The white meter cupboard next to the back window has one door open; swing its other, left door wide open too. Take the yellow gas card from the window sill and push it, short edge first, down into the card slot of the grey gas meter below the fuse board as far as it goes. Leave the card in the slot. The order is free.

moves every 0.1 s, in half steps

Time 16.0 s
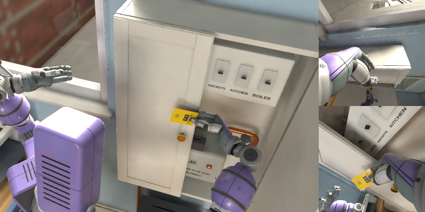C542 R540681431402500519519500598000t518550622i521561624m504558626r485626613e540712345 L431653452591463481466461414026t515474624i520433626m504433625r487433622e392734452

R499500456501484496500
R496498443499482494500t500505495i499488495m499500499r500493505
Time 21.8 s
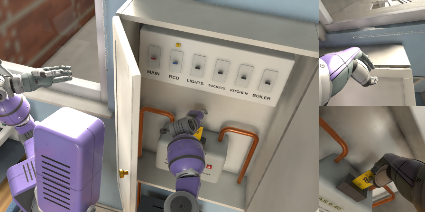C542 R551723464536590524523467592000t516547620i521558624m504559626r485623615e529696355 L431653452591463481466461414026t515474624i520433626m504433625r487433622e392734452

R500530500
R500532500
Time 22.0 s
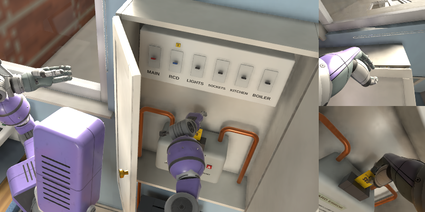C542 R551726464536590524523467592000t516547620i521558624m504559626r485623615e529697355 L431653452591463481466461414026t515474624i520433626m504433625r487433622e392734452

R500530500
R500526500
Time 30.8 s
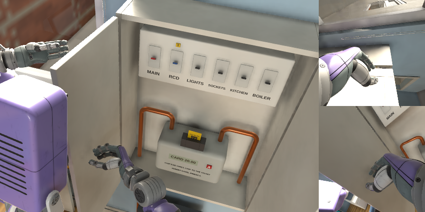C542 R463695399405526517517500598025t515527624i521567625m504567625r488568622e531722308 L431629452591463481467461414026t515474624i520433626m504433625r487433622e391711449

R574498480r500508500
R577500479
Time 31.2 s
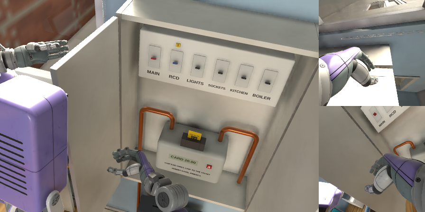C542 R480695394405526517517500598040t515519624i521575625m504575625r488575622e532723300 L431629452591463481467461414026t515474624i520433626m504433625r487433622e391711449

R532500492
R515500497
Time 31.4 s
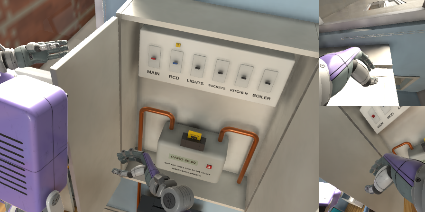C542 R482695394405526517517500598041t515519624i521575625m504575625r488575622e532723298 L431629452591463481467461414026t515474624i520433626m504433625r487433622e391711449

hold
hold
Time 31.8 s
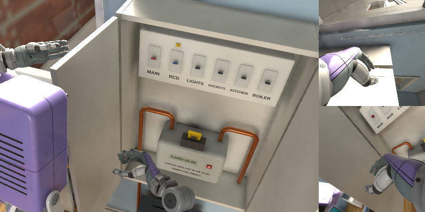C542 R483695394405526517517500598041t515519624i521575625m504575625r488575622e532723298 L431629452591463481467461414026t515474624i520433626m504433625r487433622e391711449

hold
hold
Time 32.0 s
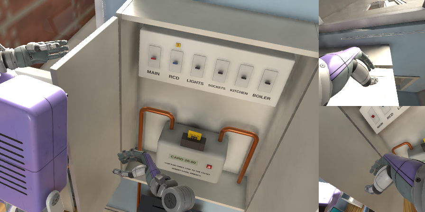C542 R483695394405526517517500598041t515519624i521575625m504575625r488575622e532723298 L431629452591463481467461414026t515474624i520433626m504433625r487433622e391711449

hold
hold
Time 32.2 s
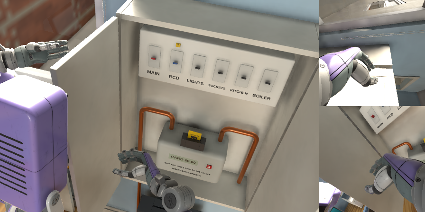C542 R482695394405526517517500598041t515519624i521575625m504575625r488575622e532723298 L431629452591463481467461414026t515474624i520433626m504433625r487433622e391711449

done
